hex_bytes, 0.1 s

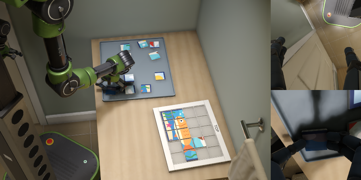R -125 1440 1113, 0 100 0, 100 0 -8, 39, tips 0 -28 128, 12 28 130, -12 28 130. L -616 1338 1190, 9 98 19, -45 21 -87, 126, tips 0 75 145, 12 -74 147, -12 -74 147. Base. Camera 2253, 0 79 61, 100 0 0

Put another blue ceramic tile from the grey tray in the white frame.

800800800800800800D1380081D7F48007E37F98007E37F9800800800800800800000800800800800800800800800800800800800
